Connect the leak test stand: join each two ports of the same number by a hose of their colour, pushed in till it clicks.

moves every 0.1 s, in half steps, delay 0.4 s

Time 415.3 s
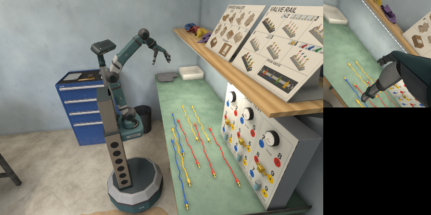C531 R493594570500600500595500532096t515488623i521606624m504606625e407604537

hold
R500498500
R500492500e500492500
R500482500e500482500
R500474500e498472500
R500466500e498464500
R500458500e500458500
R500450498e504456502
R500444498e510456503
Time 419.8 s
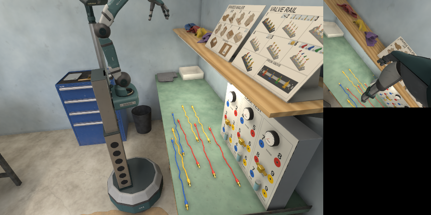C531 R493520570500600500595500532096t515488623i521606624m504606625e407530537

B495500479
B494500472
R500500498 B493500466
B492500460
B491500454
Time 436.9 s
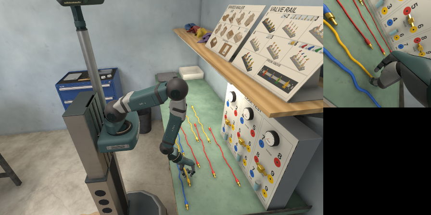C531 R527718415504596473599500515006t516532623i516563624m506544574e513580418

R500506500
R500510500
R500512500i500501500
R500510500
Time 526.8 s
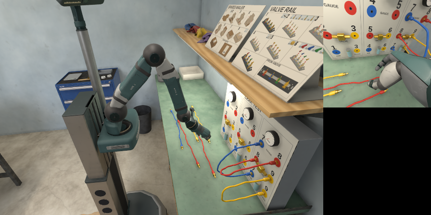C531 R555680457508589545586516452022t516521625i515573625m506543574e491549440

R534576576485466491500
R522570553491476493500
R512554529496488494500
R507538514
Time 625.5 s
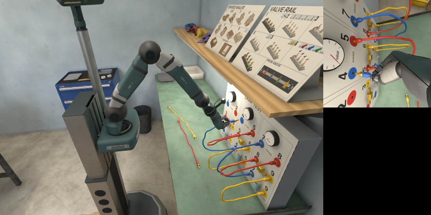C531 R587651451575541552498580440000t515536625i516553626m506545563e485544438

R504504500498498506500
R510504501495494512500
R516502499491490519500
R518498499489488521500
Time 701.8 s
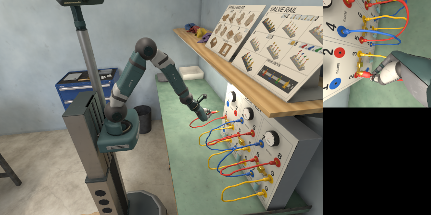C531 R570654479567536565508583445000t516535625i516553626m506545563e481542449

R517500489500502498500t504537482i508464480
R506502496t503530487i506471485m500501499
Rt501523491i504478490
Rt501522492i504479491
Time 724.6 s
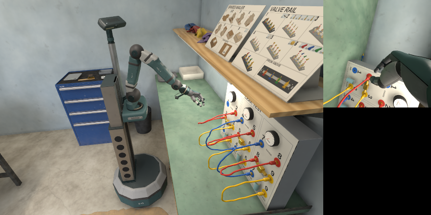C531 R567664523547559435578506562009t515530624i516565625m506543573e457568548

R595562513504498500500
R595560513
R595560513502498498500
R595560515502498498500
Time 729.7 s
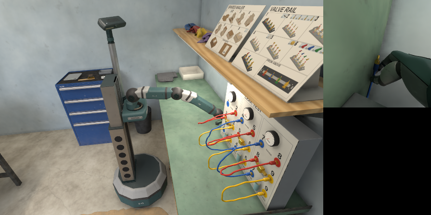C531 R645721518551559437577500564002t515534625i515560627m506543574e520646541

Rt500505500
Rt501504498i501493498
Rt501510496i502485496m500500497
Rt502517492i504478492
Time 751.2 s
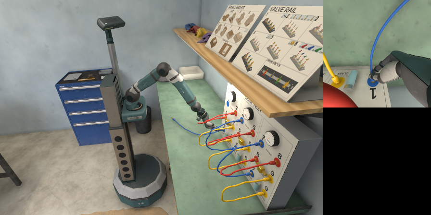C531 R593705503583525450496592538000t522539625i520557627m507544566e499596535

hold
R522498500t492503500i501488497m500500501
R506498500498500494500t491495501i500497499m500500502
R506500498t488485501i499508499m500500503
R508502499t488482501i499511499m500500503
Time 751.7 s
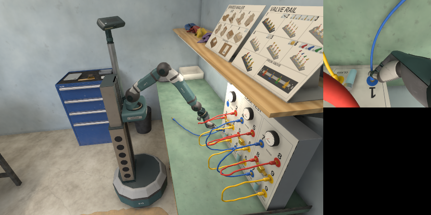C531 R594704503583525451495592538000t527543623i517557627m507544570e500597535

Rt491485500i499511498
Rt497493500i499508498
Ri500502499
R498500500
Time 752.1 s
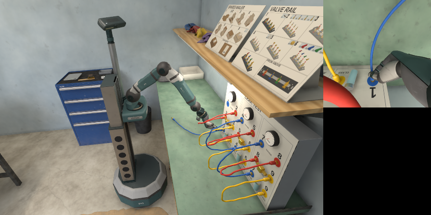C531 R593704503584524450496593537000t526541624i516558627m507543571e499595535

R492502497496496502500
R485504493492494503500
R479504491488490505500
R479504491488488505500
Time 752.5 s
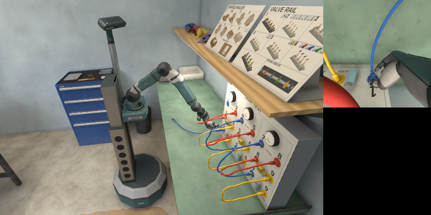C531 R594704503584522451497593537017t515524624i515570625m507543574e499596535

R481504493490490503500
R488502495494494502500
hold
R498500498498498500500
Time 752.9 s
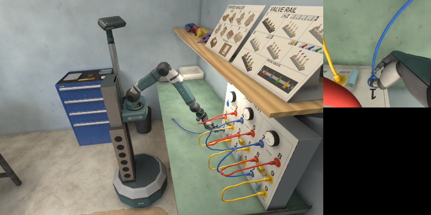C531 R591705502586522453494594532017t515524625i515569625m507543574e498595535

hold
R500500500500500500500
R500500500
hold
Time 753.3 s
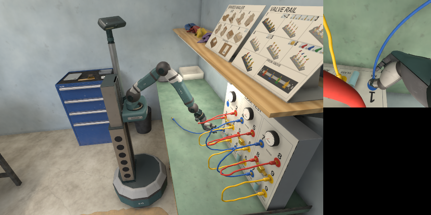C531 R589705501587521456490596527017t515524625i515569625m507543574e497594534

R500500500t501506500i500497501
R506498498
R510496497t501506500i500496500
Rt500505500i500493500
Rt500505500
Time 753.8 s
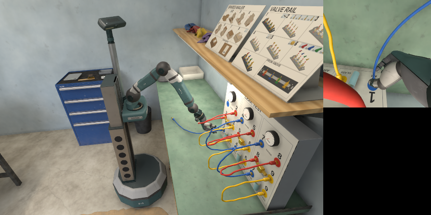C531 R589705501587521456490596527017t515524625i515569625m507543574e497595534

Rt499505500i500494500
Rt500505500i501493500
Rt500505500i501493500
Rt500505500i501493500
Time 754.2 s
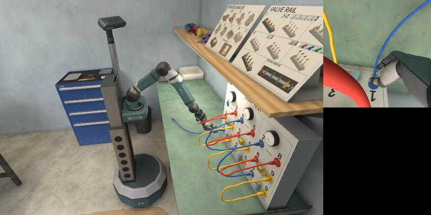C531 R590705501587521456490596527008t516531625i516565626m507543574e498595534

Rt500505500i501492499
Rt500507500i500496499
Rt500509499
Rt501513495i503485495
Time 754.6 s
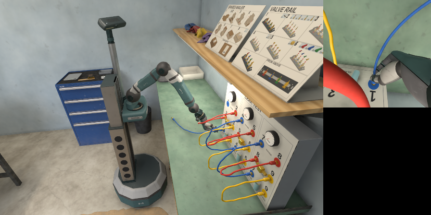C531 R590705501587521456490596527000t515536625i516558626m507543574e498595534

R506500500t504528486i507465484m500500498
R508502501t506542473i510451470m500500497
R512500503t507547469i511450466m500500497
R518498503500498500500m500500497
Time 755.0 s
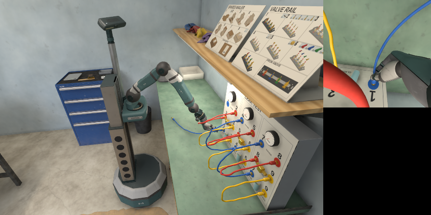C531 R589705501587521456490596527000t515540626i515559627m507543574e498595534

R524498504m500500497
R528498504t507546470m500500497
R530498504500498498500m500500497
R532500506i512448465m500500497
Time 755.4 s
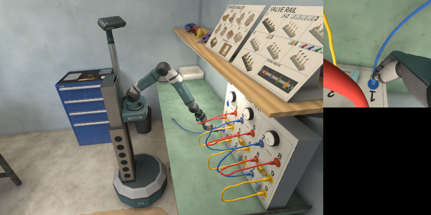C531 R590705501587521456490596527000t516539625i516555627m507544572e498595534

Rm500500497
Rm500500497
R528500502498498498500
R530500504m500501498
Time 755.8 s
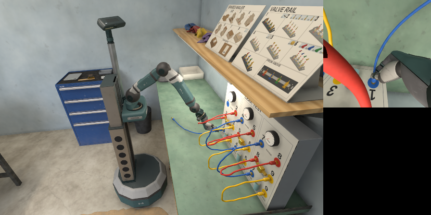C531 R591705501588522457489596527000t517543624i516558627m507544568e499596534

hold
R530500504m500501499
R534500504
R536500505
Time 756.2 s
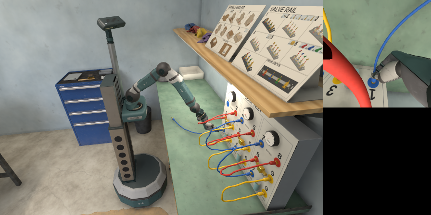C531 R592705501588522457489596527000t517543624i516559627m507544564e499596534

R536500505
R536500503498498498500
hold
hold
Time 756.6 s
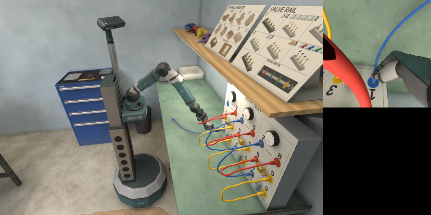C531 R592705501588522457489596527000t517543624i516559627m507545563e499596534

Rt505542472
R536500505
R538500503
R540502505
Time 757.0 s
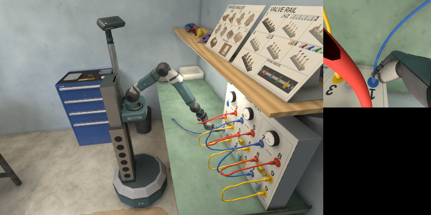C531 R592705501588522457489596527000t517544624i516559627m507545563e499596534

R542502505
R544500505t504540474i511449467
Rt504537478i510451471
R542502505t502533482i508455476m500500501
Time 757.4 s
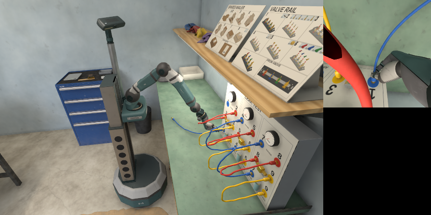C531 R592705501588522457489596527000t517544623i516559627m507545563e499596534

Rt502532482
Rt501532482i509454475
Rt501533481i509454474m500500501
Ri509453473
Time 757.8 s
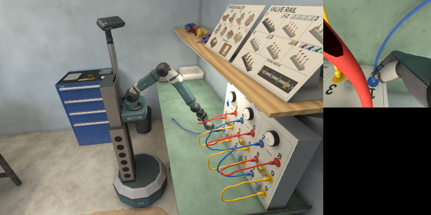C531 R592704502588522457489596527000t518545623i516560627m507545563e499596534

R544502505t501534480
R546502505t501535479i510452471
R549502507t501535478i510451470
Rt501536478i510450470
Rt501537477i510449469m500500499
R548504505498496496500t501537476i510449467
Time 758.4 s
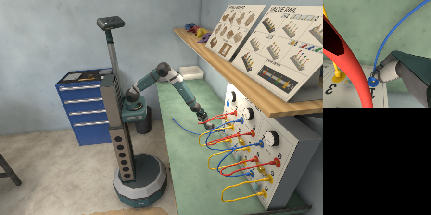C531 R593704502588522458489596527000t520545623i516560628m507545564e499597534

Rt501538475i511448466
Rt501538475i511447466
R549502507t501539474i511447465
hold
R551502506500498496500i511447464m500500499
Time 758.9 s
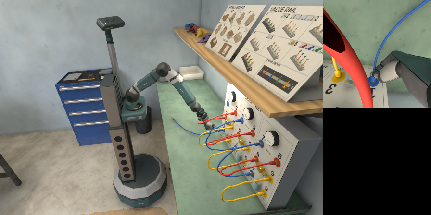C531 R593704502588523458489596527000t521546622i516560628m507545564e500597534

R553502506
R555502508
R555502508
hold
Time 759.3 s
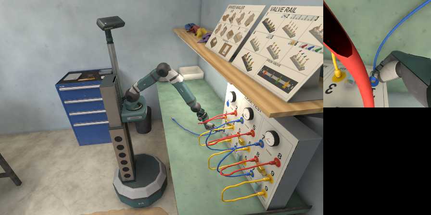C531 R593704502588523458488596527000t522547622i516560628m507545563e500597534

hold
R527504506t499531480i510448470m500500501
R504504504498500494500t495511493i505468486m500501503
R502504504t492486502i500496497m500499508
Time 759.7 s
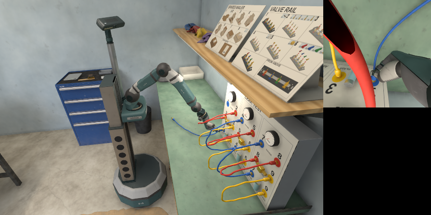C531 R594704501588523458488595527000t524549621i516562628m507545563e500597534

R506502504t492477503i500507498m500498509
Rt490474504i500509497
R508502503t491478503i500510498m499499504
R500502500500500500500t498493501i500504500m499500502
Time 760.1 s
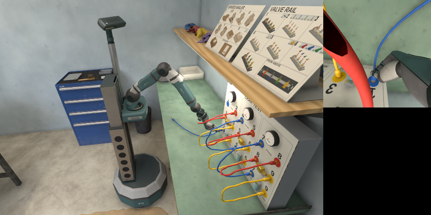C531 R593704502588522457489596527000t523547621i515561627m507545565e499596534

R496500498t501501500i500500501
R490502499
R484504497500502500500
R482504495
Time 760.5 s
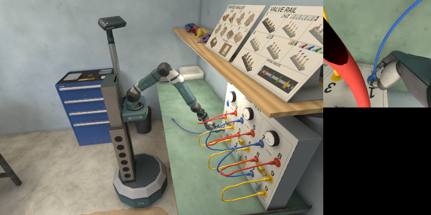C531 R594705502588521458490596526020t514522625i515570624m506543573e499596534

R484502495500502500500
hold
R498500500
hold
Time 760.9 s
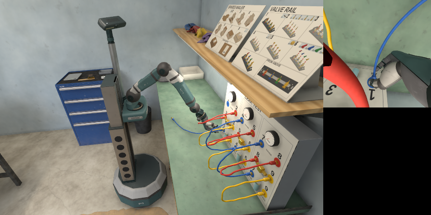C531 R591705501588521457490596527017t515524624i516569625m506543574e499596534

R500500504
R500500502
R500500502500500500500
R500500500t500505500i499495500
hold
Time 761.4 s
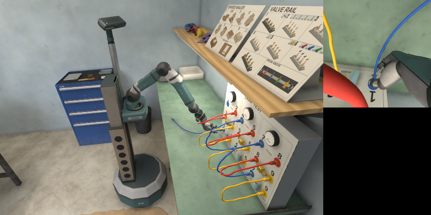C531 R590705501588521456490596527017t515525624i516569625m506543574e498595534

R500498498t500505500i500494500
Rt500505500i501494500
Rt500504500i501494500
Rt500504500i501494500
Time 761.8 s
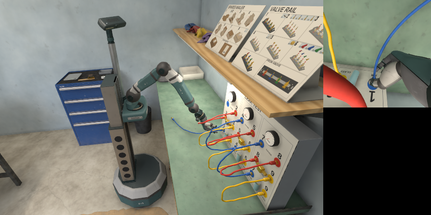C531 R590705501588521457490596527013t515527624i515567626m506543574e498595534

Rt500504500i500494500
Rt500504500i500494500
Rt500505500i501493500
Rt500505500i501492499
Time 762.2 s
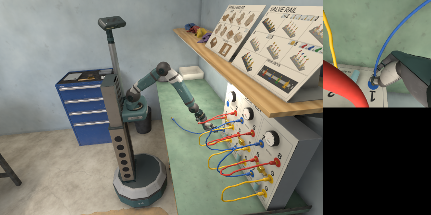C531 R590705501588521456490596527004t515532624i516560626m506543574e498595534

Rt500506500
Rt499507499i500497499
Rt500512496i502487496
R506498500t503530487i506469485m500500498
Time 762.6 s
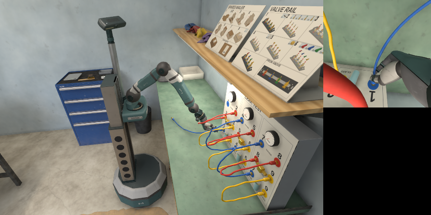C531 R590705501588521456490596527000t515536625i516556627m506543574e498595534

R510498499t506544474i510455471m501500497
R514500501t507548470i512452466
R518498503500498500500m500500497
R524498502m500500497
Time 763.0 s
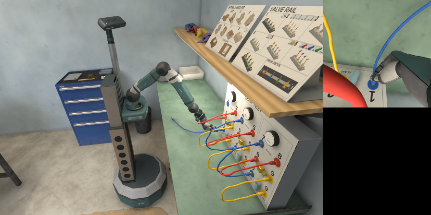C531 R589705501588521456490596527000t516537625i516554626m506543574e498595534

R530496504m500500497
R532496504i511452465m500500497
R534498504m500500497
Ri512449464m500500497
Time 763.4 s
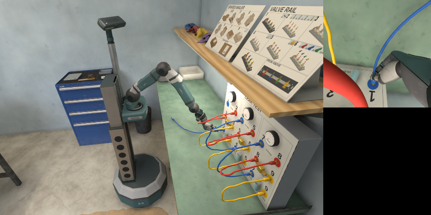C531 R590705501588522457489596527000t516538625i516554626m506543570e498595534

R528500502498498498500t505543472m500500497
R528500502m500501498
Rm500501498
R528500504m500501499
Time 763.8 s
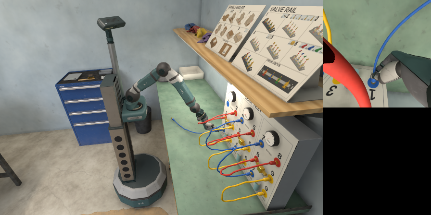C531 R592705501588522457489596527000t518542624i516557627m506543566e499596534

R530500504m500501499
R532500504
R534500504
R536500505
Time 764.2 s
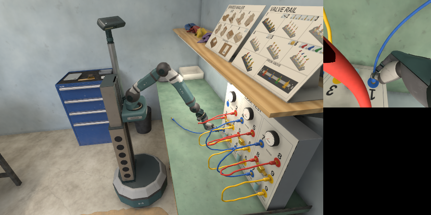C531 R592705501588522457490596527000t518542624i516557627m506544563e499596534

hold
R536500503498498498500
hold
Rt504541474i511449466
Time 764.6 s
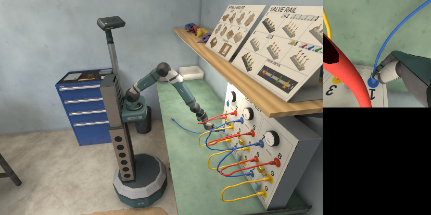C531 R592705501588522457489596527000t518542623i516557627m506545563e499596534

Rt504537478i510453471
Rt502533482i508456476m500500501
R538500503i509456475
R540500505t502530484i508459478m500499502
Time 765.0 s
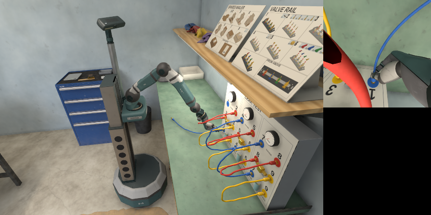C531 R592705502588522457489596527000t518542623i516558627m506545563e499596534

R542500505t500527487i507462481
Rt500525489i507464483
Rt499524490i506465484m500500501
Rt499525489i506464483m500500502
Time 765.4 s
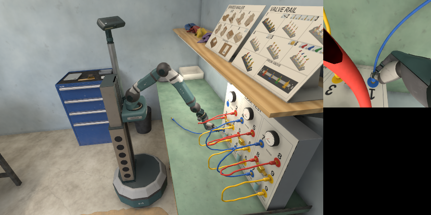C531 R592705502588522457489596527000t519543623i516558627m506545564e499596534

hold
Rt500527487i507463481m500500501
Rt499528487i506462481
R544498503t500529486i507461480
R546498503i507461479
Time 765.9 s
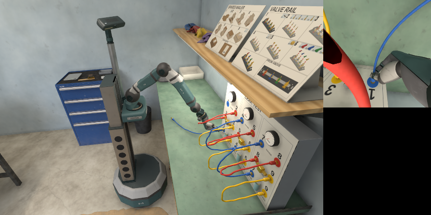C531 R593705502588522457489596527000t520542623i517557627m506544566e499597534

R548498505t500530485i507460479m500500499
R550498504t500531484i508459477
Rt500532484i508458477
Rt500532483i508457476
Rt500533482i508457475
Rt500534481i509456474m500500499
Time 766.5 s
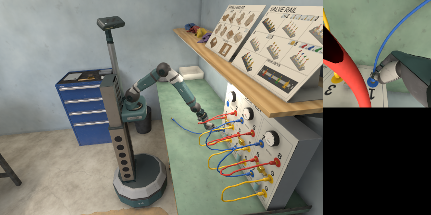C531 R593705502588522457489595528000t520542623i517557627m506544566e500597534

Rt500535481i509455473
R550500504498496498500t500535480i509454472
R552500504t501536479
R556500504i510452470
Rt501537478i510452469m500501499
R556500504t501537477i510451468
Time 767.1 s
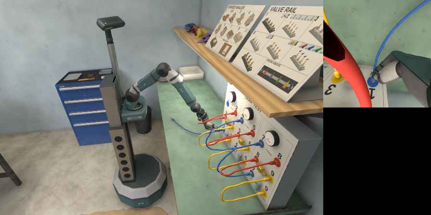C531 R593705502588523457489595527000t520543623i516558627m506544565e500597534

Rt500537477
R555500506t499537477i510450467
Rt499537476i511449465
Rt498537476i511447464m500500499
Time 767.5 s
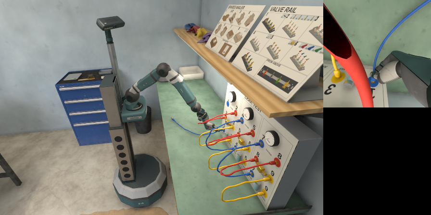C531 R593705502588523458488595527000t522544622i516557627m506544564e500597534

hold
R548500505t500536477i511448467
R526500504498500494500t497524487i507458477m500500502
R504502502t493499499i502485493m500499503
R502502502t491480503i499507498m500499509
Rt490476503i499509497m500499509
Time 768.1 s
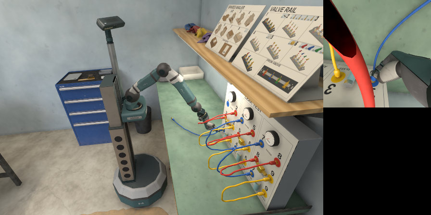C531 R594705502588524458487595527000t524547621i516560627m506545563e500597534

R508502505500500498500t488474504i499510498
R504502502t495488501i499507499
R498500498t500498501i500502501m500500501
Rt502503500i500499501
